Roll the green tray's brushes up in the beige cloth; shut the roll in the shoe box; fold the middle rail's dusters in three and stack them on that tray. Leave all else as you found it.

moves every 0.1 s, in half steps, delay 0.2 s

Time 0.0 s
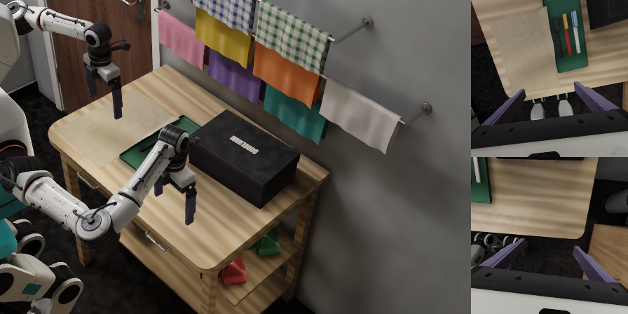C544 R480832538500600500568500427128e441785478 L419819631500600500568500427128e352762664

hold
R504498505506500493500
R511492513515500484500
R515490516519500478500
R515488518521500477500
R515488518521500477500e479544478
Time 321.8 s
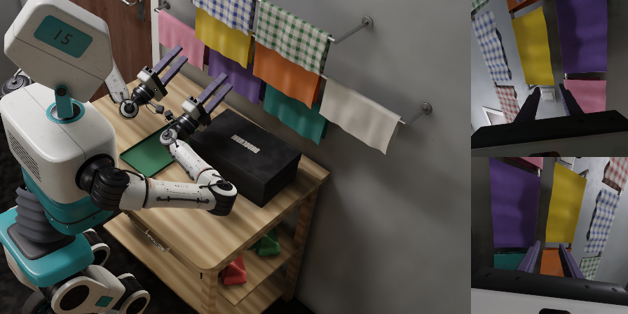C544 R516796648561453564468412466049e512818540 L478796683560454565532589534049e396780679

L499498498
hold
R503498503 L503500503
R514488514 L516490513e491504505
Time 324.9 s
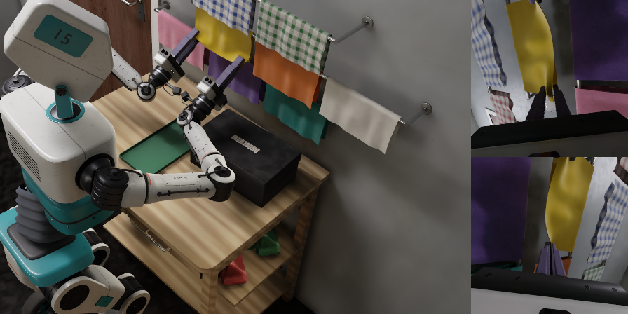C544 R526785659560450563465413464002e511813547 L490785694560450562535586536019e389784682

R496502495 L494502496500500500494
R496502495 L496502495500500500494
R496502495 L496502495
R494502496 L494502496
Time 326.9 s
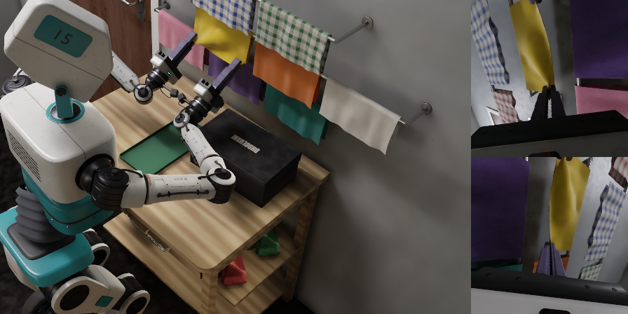C544 R524786657561451563466413465002e511813545 L488786692560451563534587535008e388783682

R489494487480500520500 L487492488480500520500
R489498489480500520500 L489496489479500519500
R489494489480500520500 L489494489479500519500
R489494487480500520500 L489494487480500520500
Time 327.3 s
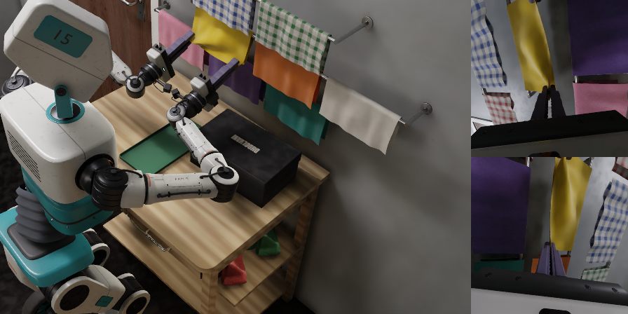C544 R521784655566471569480404479002e514807543 L485784690566471569520596521008e382776683

R489494489478500521500 L488494490480500520500
R489496489478500521500 L489496489478500521500
R488496490480500520500 L489494489477500519500
R488496490480500520500 L489494487479500519500
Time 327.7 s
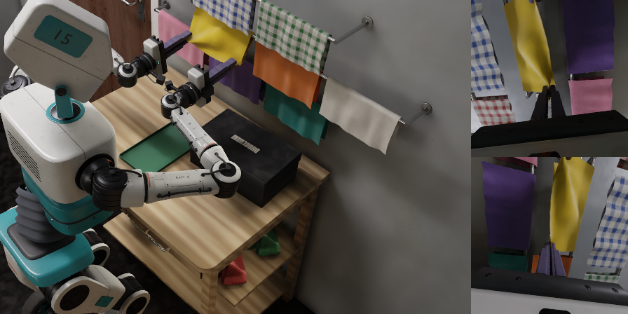C544 R519783652569492572495400494002e515801543 L482783687569492572505600506008e377771683

R488498490478500521500 L489496489480500520500
R489498487478500521500e499460509 L489496489480500520500e488468490
R489498487478500521500 L489494489479500519500
R491500493 L493496492487500511500
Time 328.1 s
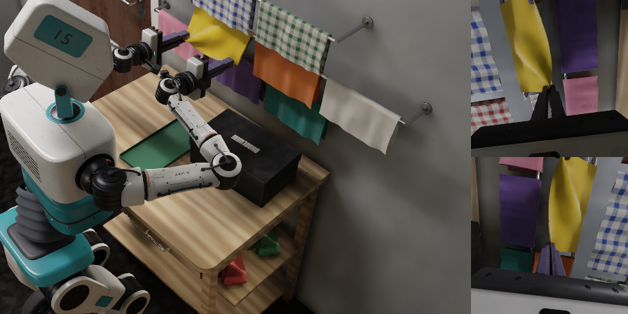C544 R517782650568513572509401509002e514794545 L480782684568514572490599490007e374765681

R495506498494500507500
hold
L500500500
hold
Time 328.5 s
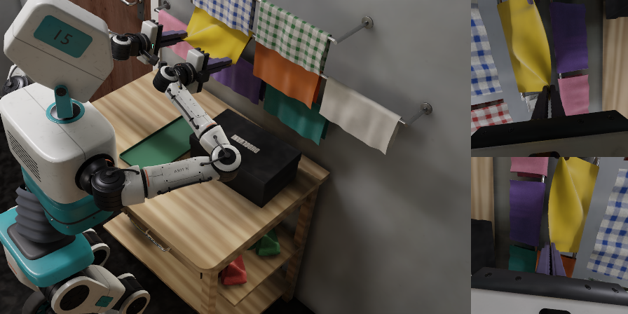C544 R515781648567523570516403516002e514791546 L479781683567524570483597482007e373763680

hold
hold
hold
R506510504505498492500 L505502507507498491500
R510514509512498481500 L511504511514498482500
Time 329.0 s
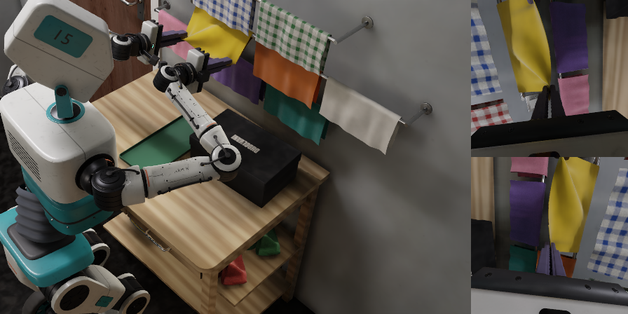C544 R515781648567523570516403516002e514791546 L479781683567524570484597482007e373763680

R513516512518500478500 L513506512519500478500
R511512513520500480500 L513504512522500479500
R509510512521498481500 L511506513523500481500
R511510511521498481500 L513506512521500481500
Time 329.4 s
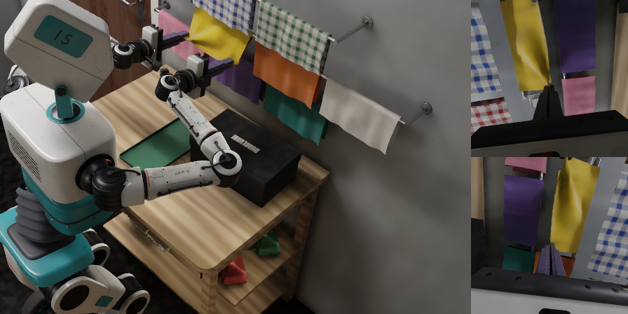C544 R518782651569507572504400506002e515797543 L481782685568507573496600493003e376768682

R513510512520500480500 L513506512520500480500e520524503
R511510513522500479500 L511506513522500479500e525524499
R511508513523500481500 L511506511523500481500
R511508511523500481500 L511506511523500481500
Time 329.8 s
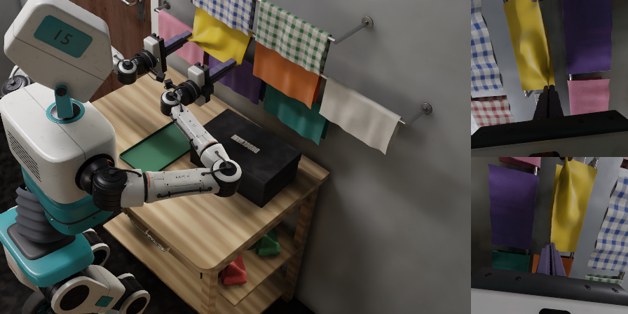C544 R520784653568486572489401491002e514805542 L484783688568486572511599509003e380774683

R511508511522498479500 L511506513523500481500
R511508513520498480517 L513508512521500481500
R511508513520500480500e490522512 L511508513521500481500
R511508511519500482532e489516517 L511506511521500481500
